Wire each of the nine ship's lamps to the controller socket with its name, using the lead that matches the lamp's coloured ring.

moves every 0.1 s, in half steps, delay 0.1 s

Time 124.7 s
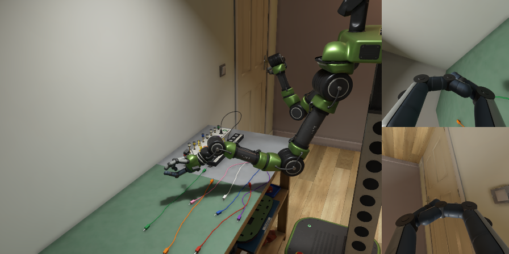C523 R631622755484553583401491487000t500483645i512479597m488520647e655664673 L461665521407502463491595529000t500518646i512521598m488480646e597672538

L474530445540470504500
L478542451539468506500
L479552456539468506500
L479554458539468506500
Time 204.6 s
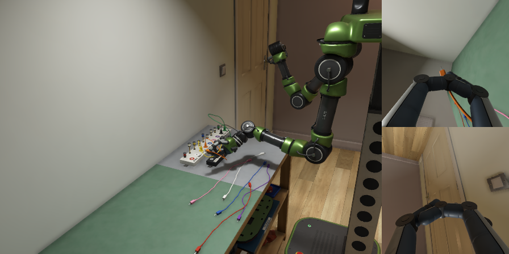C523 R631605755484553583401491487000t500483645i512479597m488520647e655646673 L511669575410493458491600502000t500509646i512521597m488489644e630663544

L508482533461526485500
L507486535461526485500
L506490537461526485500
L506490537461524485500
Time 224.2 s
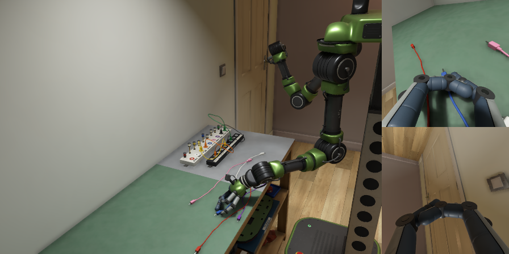C523 R631605755484553583401491487000t500483645i512479597m488520647e655646673 L515703502427549452466534588000t500517645i512521597m488480646e643663542

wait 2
Lt500502501
hold
Lt500504502
Lt500502501m500516496
Lt500484496m500517494
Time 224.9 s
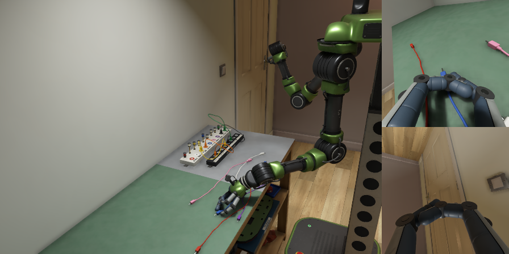C523 R631605755484554583401491487000t500483645i512479597m488520647e655646673 L515703503427549453466534588000t500517645i512521597m488481646e643663543

Lt500482496m500516494
L501506498m500515494
Lt500488496m500516493
hold
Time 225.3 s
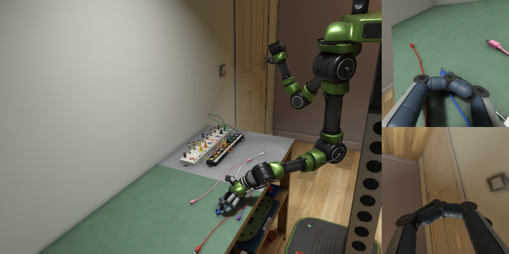C523 R631605755484554583401491487000t500483645i512479597m488520647e655646673 L515704502427549452466534588000t500509646i512521597m488489644e643663542

Lm500517492
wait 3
L501494498
L501480498
L501462498
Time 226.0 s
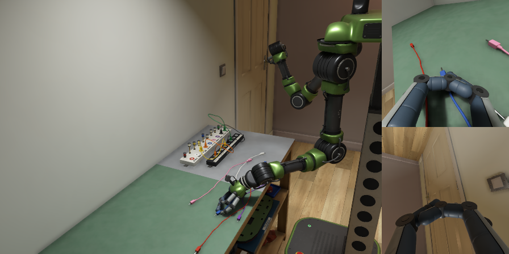C523 R631605755484554583401491487000t500483645i512479597m488520647e655646673 L515703502427550452466534588000t500509646i512521597m488490644e643663542

L503450499
L503460499
L503476499
hold
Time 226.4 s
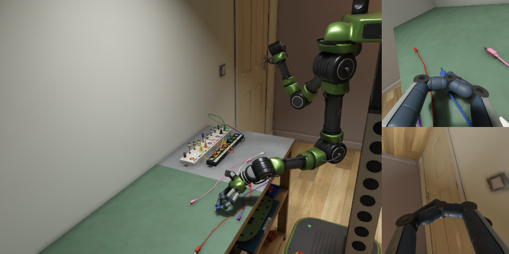C523 R631605755484553583401491487000t500483645i512479597m488520647e655646673 L515697502427550453466534588000t500509646i512521597m488490644e643663543

hold
hold
L503478499
L503458504496502498500
L503442521488512496500
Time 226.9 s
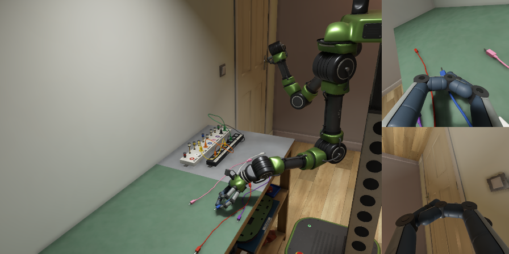C523 R631605755484553583401491487000t500483645i512479597m488520647e655646673 L515695502427550453466534588000t500509646i512521597m488490644e643663543

L504440542477522493500
L504450563470530492500
L504462576467534490500
L504470582465536489500
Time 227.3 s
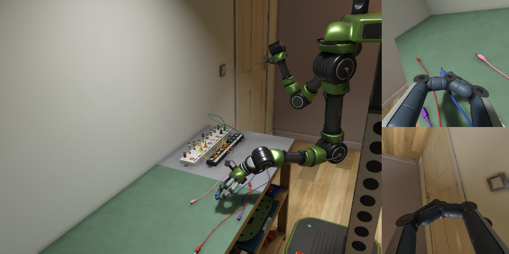C523 R631605755484553583401491487000t500483645i512479597m488520647e655646673 L516686510424547455478546586000t500509646i512521597m488490644e645662542

L505474585465536489500
L505476585467536490500
L505476585467536490500
L505474585466538492500
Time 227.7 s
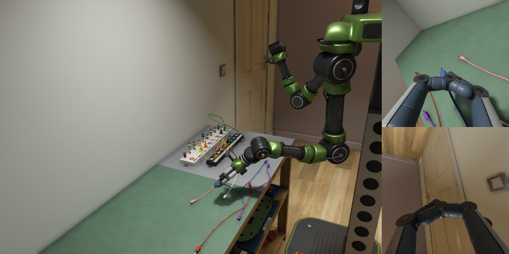C523 R631605755484553583401491487000t500483645i512479597m488520647e655646673 L516682524418543463498563577000t500509646i512521597m488490644e646662541

L505474585466538492500
L505474585466538492500
L503474584466538492500
L503476584467538490500
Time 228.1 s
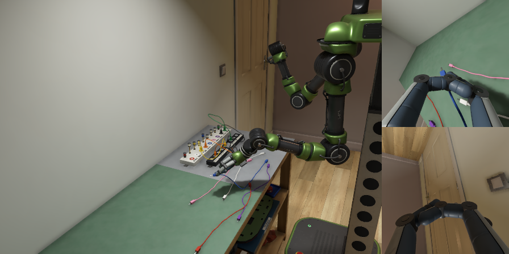C523 R631605755484553583401491487000t500483645i512479597m488520647e655646673 L516678538413541473517577562000t500509646i512521597m488490644e645662539

L503474584469538491500
L505474585469538491500
L505474585468540493500
L504474587468540493500
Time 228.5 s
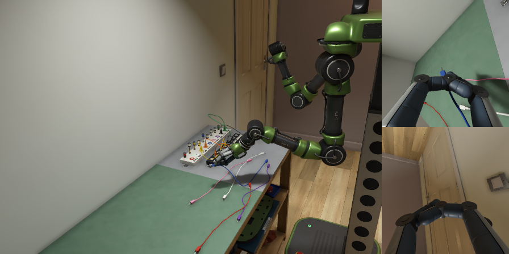C523 R631605755484553583401491487000t500483645i512479597m488520647e655646673 L517674553410541484532585541000t500509646i512521597m488490644e641663539

L502474586468540493500
L503474584468538493500
L503474584468538493500
L505472585468540493500
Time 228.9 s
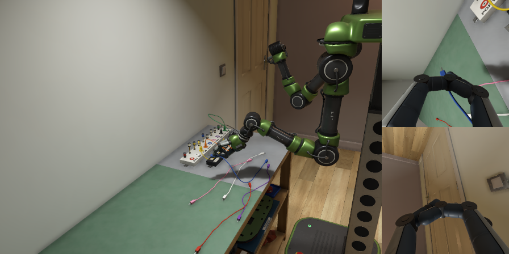C523 R631605755484553583401491487000t500483645i512479597m488520647e655646673 L517670567410543496542589516000t500509646i512521597m488490644e634663540

L504472587468540493500
L502472586468540493500
L502474586468538493500
L502474586468538493500
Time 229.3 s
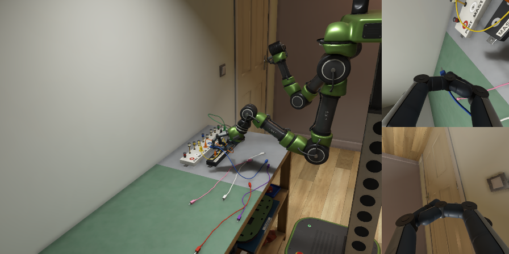C523 R631605755484553583401491487000t500483645i512479597m488520647e655646673 L517665582412547508546588489000t500509646i512521597m488490644e625662545

L504472587468540493500
L504472587470540498500
L504472587472542502500
L503474584472542506500
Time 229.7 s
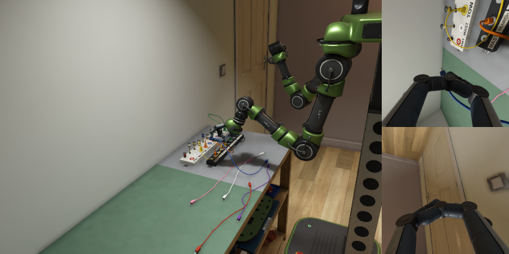C523 R631605755484553583401491487000t500483645i512479597m488520647e655646673 L517661597416552518543582464000t500509646i512521597m488490644e618661552

L503474584472542506500
L503474584470542507500
L503474584470540507500
L503474584470540507500
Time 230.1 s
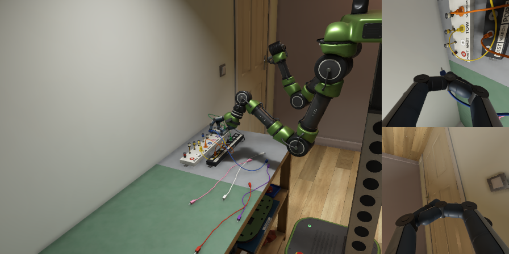C523 R631605755484553583401491487000t500483645i512479597m488520647e655646673 L518657611420553529529576442000t500509646i512521597m488490644e613658559

L503472584468540506500
L502472586466538505500
L503472589466538505500
L503472589464536504500
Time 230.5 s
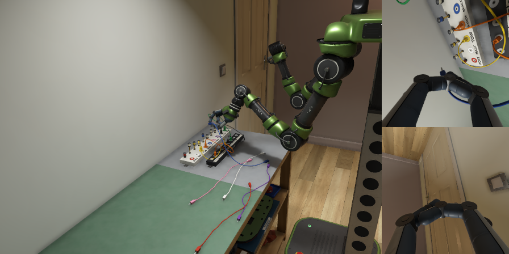C523 R631605755484554583401491487000t500483645i512479597m488520647e655646673 L518653626426557536512564424000t500509646i512521597m488490644e608655568

L502472590465536503500
L503470593463534502500
L502472595462534499500
L502482590460530496500
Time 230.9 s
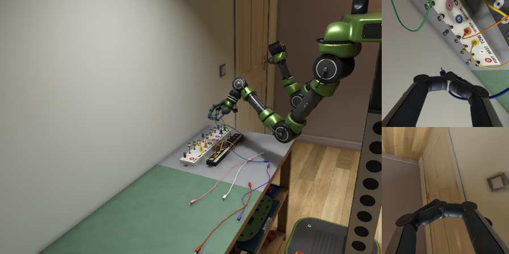C523 R631605755484554583401491487000t500483645i512479597m488520647e655646673 L518649641432563538494547412000t500509646i512521597m488490644e604648580

L501500583459526493500
L499530560457522487500
L496556534457516483500
L495572515455514482500
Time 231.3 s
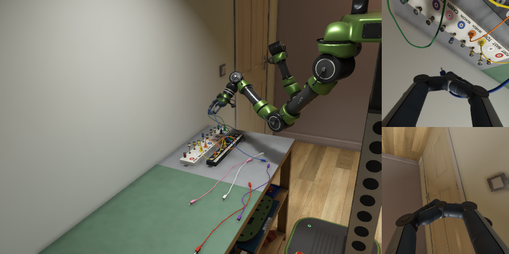C523 R631605755484554583401491487000t500483645i512479597m488520647e655646673 L518651654441575530482525405000t500509646i512521597m488490644e599639591

L494580508457514483500
L493588505457520487500
L496596504459526493500
L496598503460530496500
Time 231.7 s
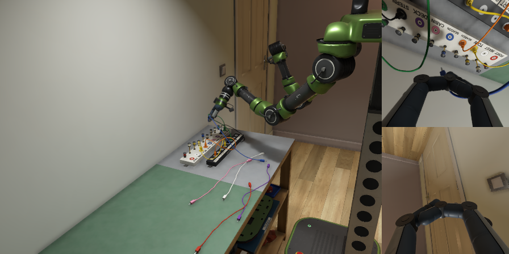C523 R631605755484554583401491487000t500483645i512479597m488520647e655646673 L517667656451586514473500404000t500509646i512521597m488490644e597635595

L500598500461532498500
L500590500460530500500
L503582499462528501500
L503568499470522501500
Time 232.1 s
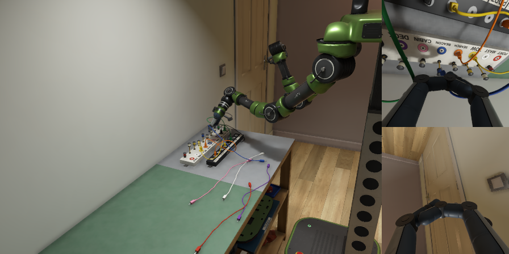C523 R631605755484554583401491487000t500483645i512479597m488520647e655646673 L517681656453588503458481411000t500509646i512521597m488490644e598632598

L504558497482516500500
L501536498491508500500
L502518496
hold
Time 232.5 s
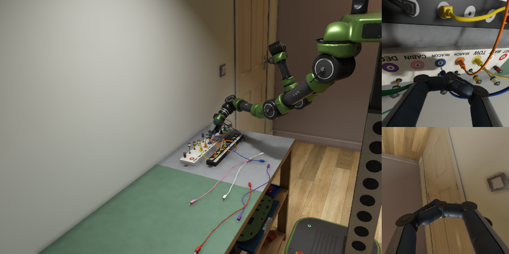C523 R631605755484554583401491487000t500483645i512479597m488520647e655646673 L517690657453588497451471418000t500509646i512521597m488490644e597630600

hold
hold
hold
hold
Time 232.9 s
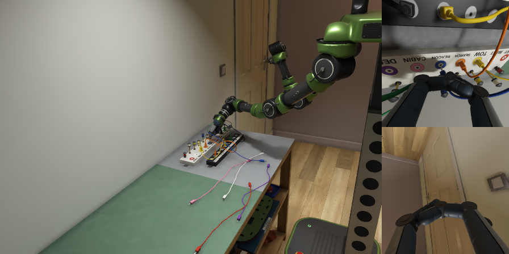C523 R631605755484554583401491487000t500483645i512479597m488520647e655646673 L517690656453588497451471418000t500509646i512521597m488490644e597630600

L500496496
hold
hold
hold
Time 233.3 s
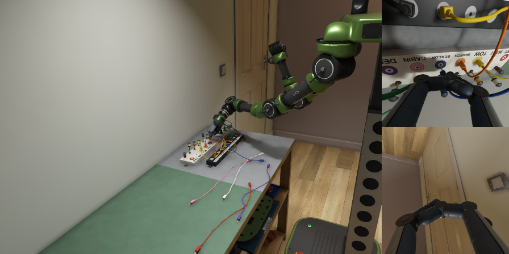C523 R631605755484554583401491487000t500483645i512479597m488520647e655646673 L517690656453588497451471418000t500509646i512521597m488490644e597630600

hold
hold
hold
hold
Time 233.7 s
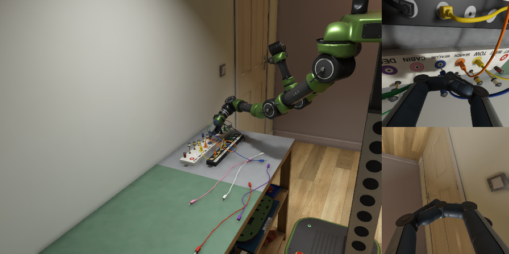C523 R631605755484554583401491487000t500483645i512479597m488520647e655646673 L517690656453588497451471418000t500509646i512521597m488490644e597630600

hold
hold
L504506497499500506500
L506512496497500510500
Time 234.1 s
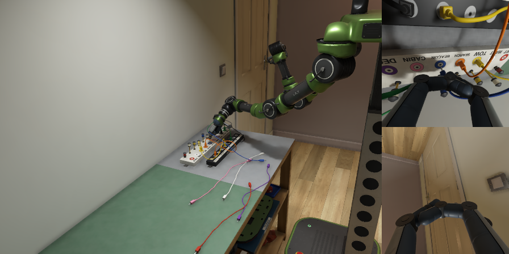C523 R631605755484554583401491487000t500483645i512479597m488520647e655646673 L517690656453588497451471418000t500509646i512521597m488490644e597630600

L505514498
L499512497
L494508499
L494508499
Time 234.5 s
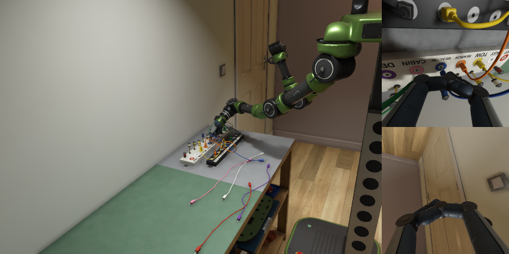C523 R631605755484554583401491487000t500483645i512479597m488520647e655646673 L517692656449586496452468418000t500509646i512521597m488490644e597629602

L496506498
L500508496
L503512495
L502512496
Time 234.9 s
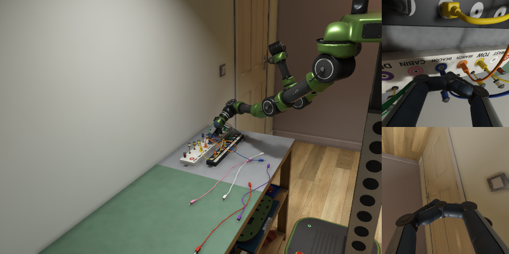C523 R631605755484554583401491487000t500483645i512479597m488520647e655646673 L516694657449586496452468418000t500509646i512521597m488490644e597627603

L502510496
L502506496
hold
hold
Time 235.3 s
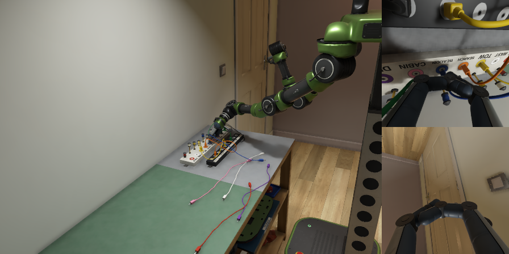C523 R632605755484554583401491487000t500483645i512479597m488520647e655646673 L516695657449586496453468418000t500509646i512521597m488490644e596626603

L502510496
L502514496
L503518495
L501522494
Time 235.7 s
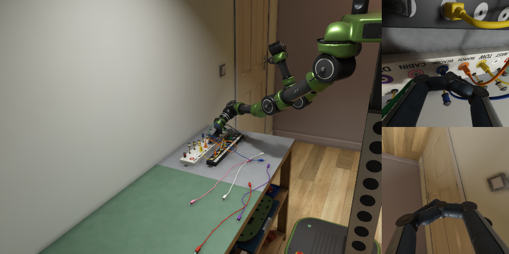C523 R632605755484553583401490487000t500483645i512479597m488520647e655646673 L516696657449586496453468418000t500510646i512521597m488490643e596625604

L501524494
L500520496
L501520494
Lm500514494
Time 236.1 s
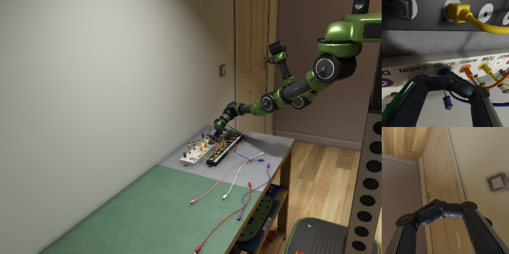C523 R632605755484553583401490487000t500483645i512479597m488520647e655646673 L516697657448586496453468418000t500511646i512521597m488492642e595622606

Lm500514494
hold
hold
hold
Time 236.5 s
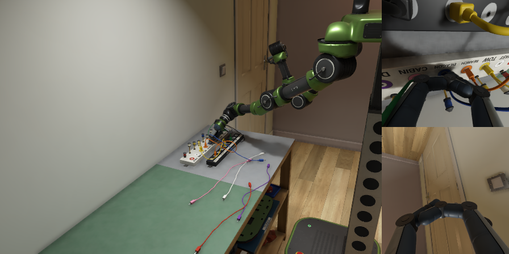C523 R632605755484553583401490487000t500483645i512479597m488520647e655646673 L516698657449586496453468418000t500512646i512521597m488492642e595621607

L500504491
L500498491
L500492491
L502490492
hold
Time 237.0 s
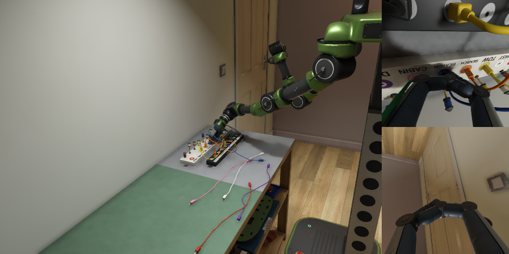C523 R631605755484554583401491487000t500483645i512479597m488520647e655646673 L516698657449586496452468418000t500511646i512521597m488491643e596625604

hold
hold
hold
hold
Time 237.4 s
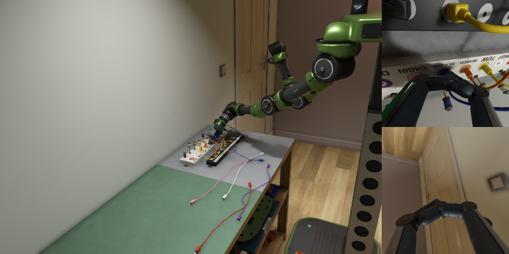C523 R631605755484554583401491487000t500483645i512479597m488520647e655646673 L516697657450586496452468418000t500510646i512521597m488490643e596626604

Lt500505499m500496499
Lt500512498m500492498
L502494496t500510497m500492498
Lt500511499m500490498
Lt500502501m500493503
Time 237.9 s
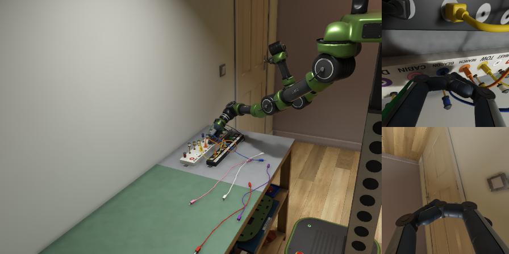C523 R631605755484553583401491487000t500483645i512479597m488520647e655646673 L516697657449586496452468418000t500520644i512521597m488484641e596626604

Lt500497502m500498504
Lm500502503
Lm500502502
Lt500498500m500501502
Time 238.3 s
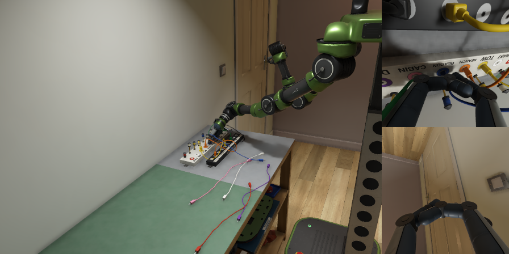C523 R631605755484554583401491487000t500483645i512479597m488520647e655646673 L516697657449586496452468418001t500519646i512521597m488480645e596625604

hold
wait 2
L512486495
L525472495
L537450494
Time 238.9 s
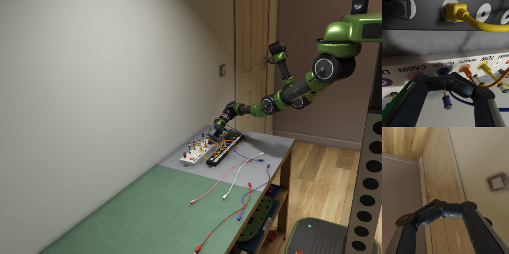C523 R631605755484554583401491487000t500483645i512479597m488520647e655646673 L517696657449586496452468418000t500518645i512521597m488480647e598628602

L543428495
L543404495
L538384495
L530376495
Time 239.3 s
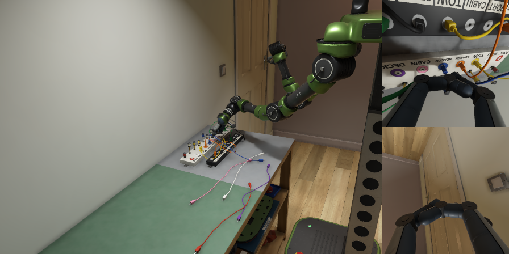C523 R631605755484554583401491487000t500483645i512479597m488520647e655646673 L523684656449586496452468418000t500518645i512521597m488480647e603636597

L521380495
L513414496
hold
L502482496
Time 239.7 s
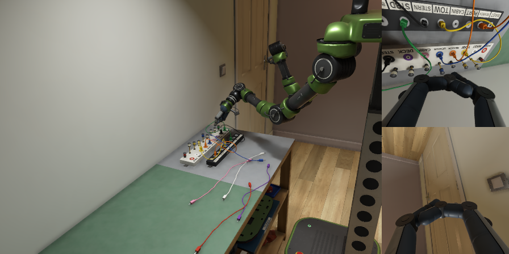C523 R631605755484554583401491487000t500483645i512479597m488520647e655646673 L527666656449586496452468418000t500518645i512521597m488480647e604637597

L499494497499500502500
hold
hold
hold
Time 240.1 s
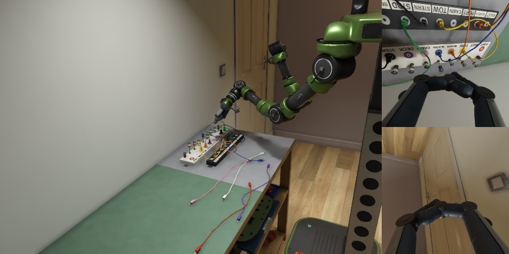C523 R631605755484554583401491487000t500483645i512479597m488520647e655646673 L527665656449586495452467418000t500518645i512521597m488480647e604636597

R502494496 L502494496
R502480496e497482501 L502482496e497480501
R502462496e497464501 L502464496e497462501
R500444496e496446503 L502444496e496446503
